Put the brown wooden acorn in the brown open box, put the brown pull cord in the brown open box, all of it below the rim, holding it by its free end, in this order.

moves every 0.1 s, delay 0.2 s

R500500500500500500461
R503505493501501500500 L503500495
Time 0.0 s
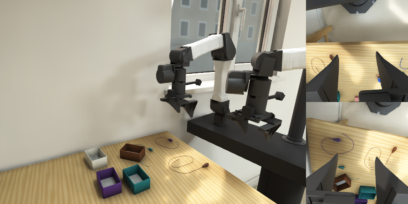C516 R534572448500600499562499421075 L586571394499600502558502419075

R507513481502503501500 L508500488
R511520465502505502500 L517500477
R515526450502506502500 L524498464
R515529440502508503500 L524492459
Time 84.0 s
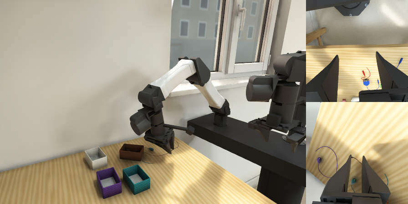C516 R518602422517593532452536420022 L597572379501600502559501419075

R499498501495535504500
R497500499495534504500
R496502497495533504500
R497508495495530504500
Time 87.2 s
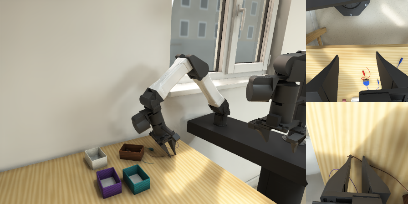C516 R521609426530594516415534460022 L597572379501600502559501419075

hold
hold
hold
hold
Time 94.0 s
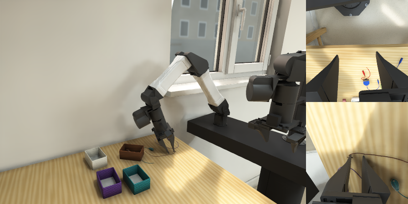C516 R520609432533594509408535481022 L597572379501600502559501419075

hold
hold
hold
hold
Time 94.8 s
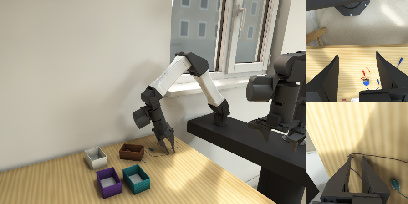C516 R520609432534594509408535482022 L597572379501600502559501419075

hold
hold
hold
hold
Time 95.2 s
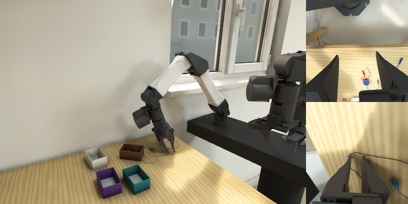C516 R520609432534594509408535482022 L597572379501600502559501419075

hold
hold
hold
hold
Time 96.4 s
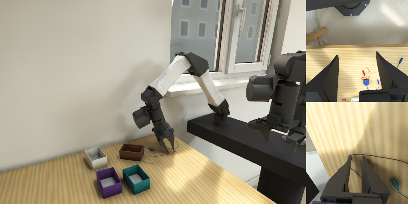C516 R520609432534594509408535482022 L597572379501600502559501419075

hold
hold
hold
hold
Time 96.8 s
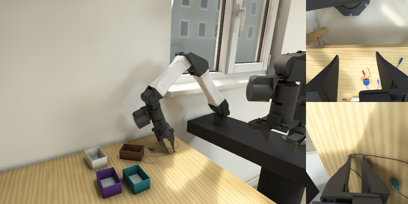C516 R520609432534594508408535482022 L597572379501600502559501419075

hold
hold
hold
hold
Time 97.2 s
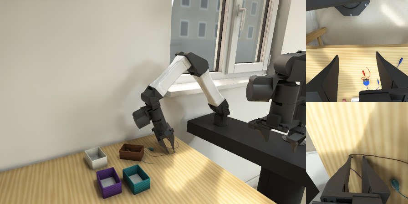C516 R520609432534594508408535482022 L597572379501600502559501419075

hold
hold
hold
hold
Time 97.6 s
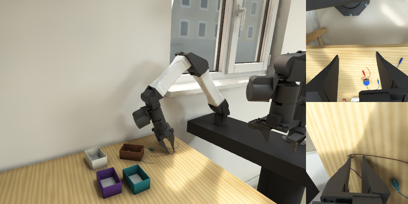C516 R520609432534594508408535482022 L597572379501600502559501419075

hold
hold
hold
hold
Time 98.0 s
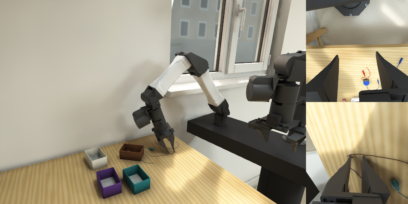C516 R520609432534594508408535482022 L597572379501600502559501419075

hold
hold
hold
hold
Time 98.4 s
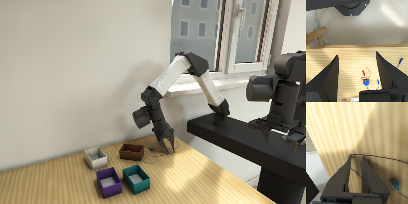C516 R520609432534594508408535482022 L597572379501600502559501419075

hold
R499496497499496502500
R500484498499490502500
R502487496500485502500
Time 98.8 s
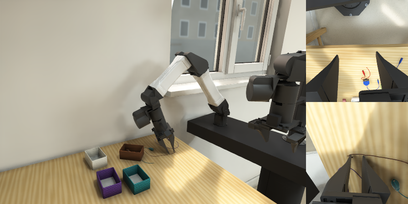C516 R520609432534594508408535482022 L597572379501600502559501419075

R503495495500482501500
R503505495500483502500
R503514497
R502517501
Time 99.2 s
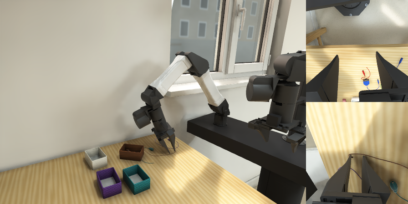C516 R521608431533594511410534473022 L597572379501600502559501419075

R500517502
hold
hold
hold
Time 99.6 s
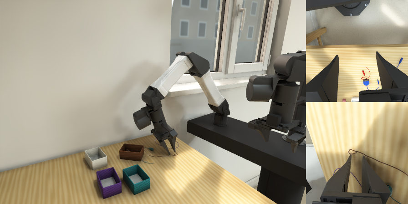C516 R521609430530595511411532467022 L597572379501600502559501419075

hold
hold
hold
hold
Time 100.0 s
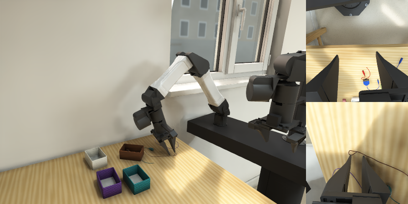C516 R521609429530595511411532467022 L597572379501600502559501419075

hold
hold
hold
hold
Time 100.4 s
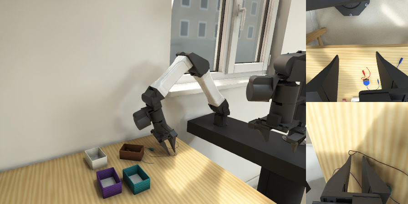C516 R521609429530595511411532467022 L597572379501600502559501419075

hold
hold
hold
hold
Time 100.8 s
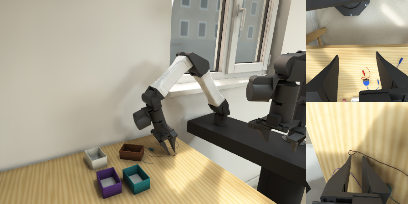C516 R521609429530595511411532467022 L597572379501600502559501419075

hold
hold
hold
hold
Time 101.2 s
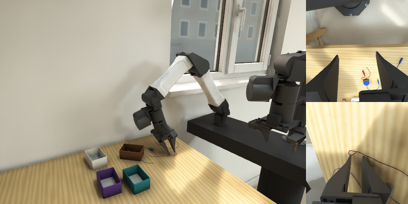C516 R521609429530595511411532467022 L597572379501600502559501419075

hold
hold
hold
hold
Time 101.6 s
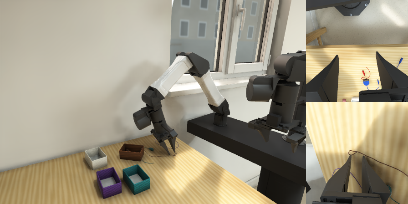C516 R521609429530595511411532467022 L597572379501600502559501419075

hold
hold
R504497501500492500500
R504485499498486502500
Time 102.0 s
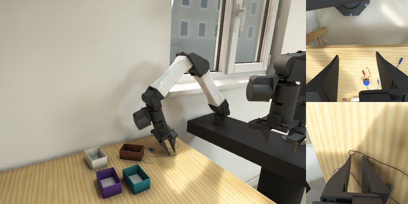C516 R521609429530595511411532467022 L597572379501600502559501419075

R503481499497480502500
R502480499496474502500
R498479500495471504500
R493479500494469506500
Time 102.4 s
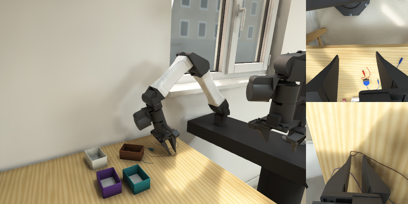C516 R522609429530595512415532459022 L597572379501600502559501419075

R489481499494467508500
R487482498493467509500
R484483496493466510500
R482483495492467511500
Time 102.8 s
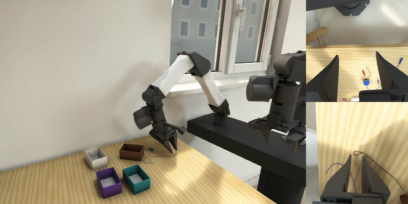C516 R523607430526595515427529438022 L597572379501600502559501419075

R481483494492466511500
R481483494492466511500
R484483495493466510500
R488484497493467509500
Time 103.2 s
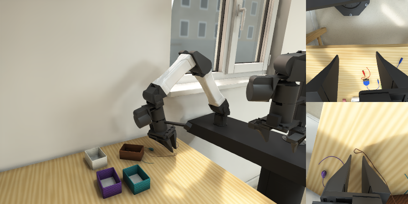C516 R522605429520597515445524420022 L597572379501600502559501419075

R492486499494467507500
R496488500494467506500
R497490501495467506500
R498491502495467506500
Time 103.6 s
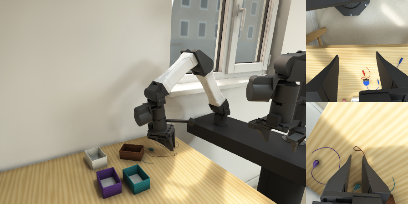C516 R521603429513598514468518407022 L597572379501600502559501419075

R500491501495467506500
R500491500494467506500
R500491498493467505500
R501492496492467505500
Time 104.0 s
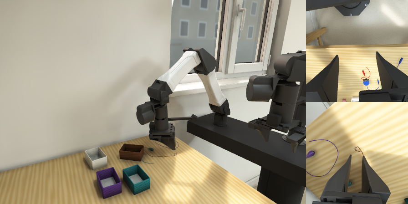C516 R522602429508599513494513401022 L597572379501600502559501419075

R501494496492467505500
R502495495492467505500
R502495495492467505500
R501495495491467505500
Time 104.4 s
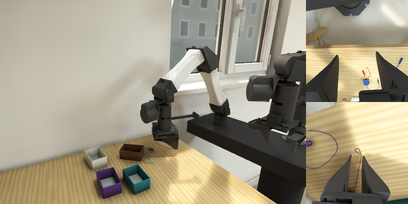C516 R523602429503600509521508403022 L597572379501600502559501419075

R501495495491467505500
R501496494491469504500
R500496493492475504500
R498496492493482503500
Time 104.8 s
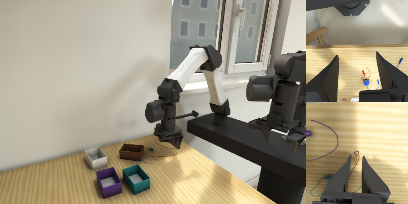C516 R525602430499600506546505411022 L597572379501600502559501419075

hold
hold
hold
R500494494
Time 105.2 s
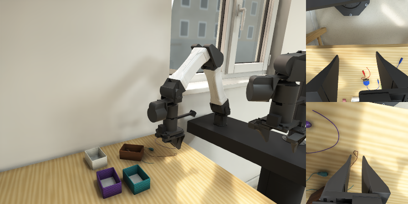C516 R525602429498600503559504419022 L597572379501600502559501419075

hold
hold
hold
hold
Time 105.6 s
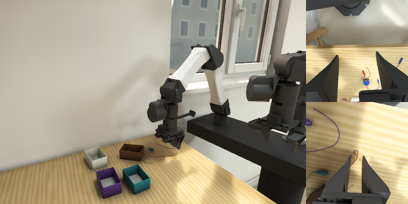C516 R524602429497600502560503420022 L597572379501600502559501419075

hold
hold
hold
hold
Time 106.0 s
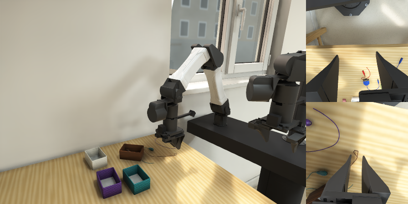C516 R524602429497600502560503420022 L597572379501600502559501419075

hold
hold
hold
hold
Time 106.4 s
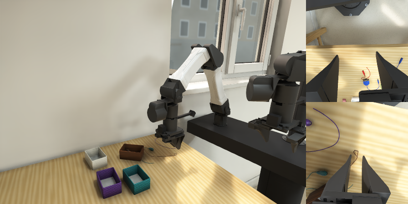C516 R524602429497600502560503420022 L597572379501600502559501419075

hold
hold
hold
hold
